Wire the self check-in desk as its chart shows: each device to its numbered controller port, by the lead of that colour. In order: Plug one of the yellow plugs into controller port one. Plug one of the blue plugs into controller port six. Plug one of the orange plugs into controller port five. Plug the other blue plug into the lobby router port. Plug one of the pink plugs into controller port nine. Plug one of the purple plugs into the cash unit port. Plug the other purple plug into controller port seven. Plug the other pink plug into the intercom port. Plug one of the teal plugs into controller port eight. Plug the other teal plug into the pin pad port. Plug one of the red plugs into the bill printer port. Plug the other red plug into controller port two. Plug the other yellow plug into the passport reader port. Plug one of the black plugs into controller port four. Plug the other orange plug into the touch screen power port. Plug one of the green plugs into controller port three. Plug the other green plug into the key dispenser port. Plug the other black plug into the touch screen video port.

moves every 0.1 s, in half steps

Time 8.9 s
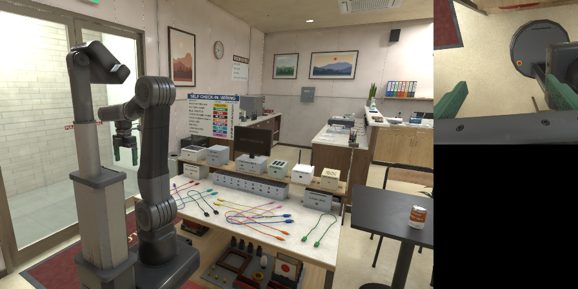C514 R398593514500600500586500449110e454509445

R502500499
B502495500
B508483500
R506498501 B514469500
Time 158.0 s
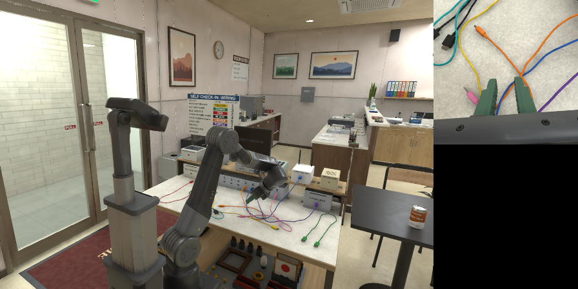C514 R546651538448577538559500581024e508554477

R484506465500462500500
R486506464500460500500
R485506462500460500500
R486506464500462500500
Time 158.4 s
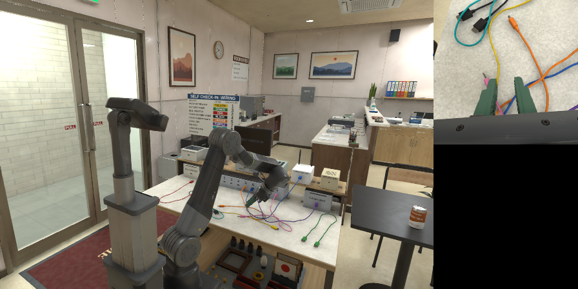C514 R544652530439576521532500595024e511556479

R485506467500464500500
R488506468500466500500
R489504474500472500500
R492502482500482500500
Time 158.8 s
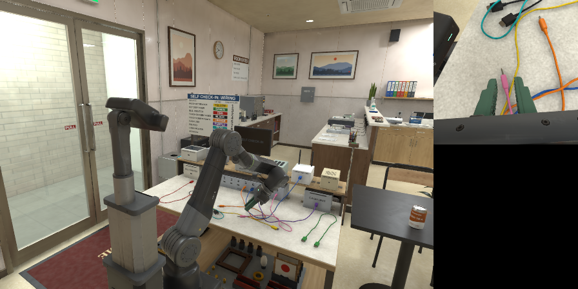C514 R542654524436576507510499599024e512557481

R495500491500490500500
hold
R499498498
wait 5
R496498498
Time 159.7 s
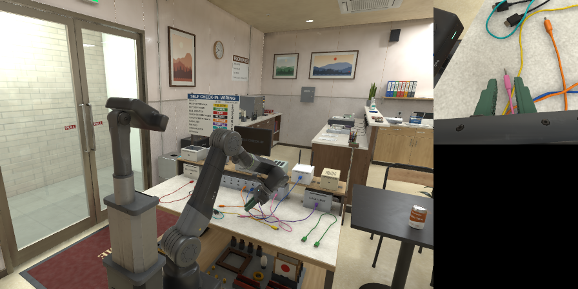C514 R541654523436576505507499600024e512557481

hold
hold
hold
R491512501499494498495
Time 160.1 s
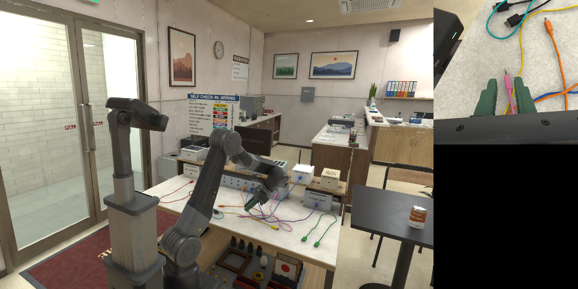C514 R541654523436577505507499600024e511557481

R483524503499488498500
R481532504500486500500
R485534502500490500500
R490532499500494500500
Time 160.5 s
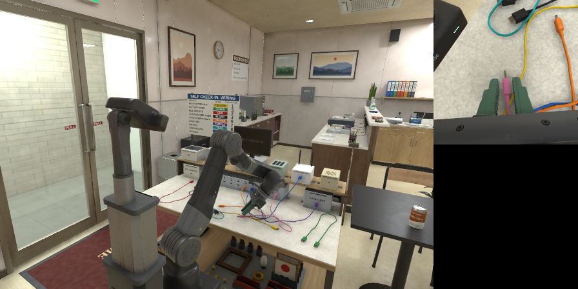C514 R538661524436577499499500600019e512559485

R495526499
R497516499
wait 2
R497500499500500500481
hold
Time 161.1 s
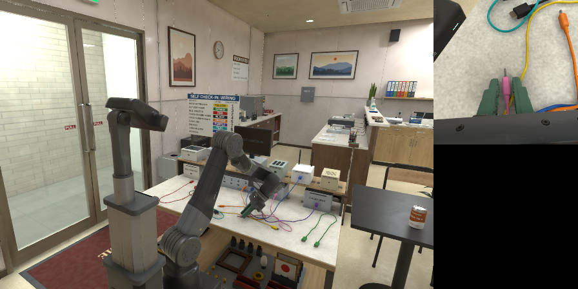C514 R538664524436576499498500600019e514560487

hold
hold
R499500498
hold
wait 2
